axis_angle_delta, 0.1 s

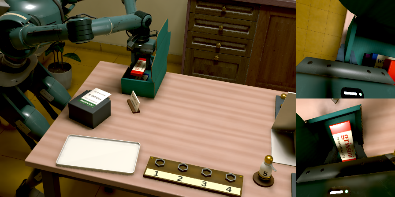R 507 -54 99, 0 0 -100, -100 8 0, 49. L 539 80 25, 43 -4 -90, -7 -100 0, 9. Base. Camera 781 -1567 977, -13 82 -56, 98 18 4

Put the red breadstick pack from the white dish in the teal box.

right position: 0.3 1.0 -3.0; rotation: 0.79 -0.61 0.11 0.3; gripper: 4.8
left position: 0.0 0.1 -0.4; rotation: 0.11 -0.99 0.03 0.8; gripper: 0.0
base: 0.0 0.0 0.0
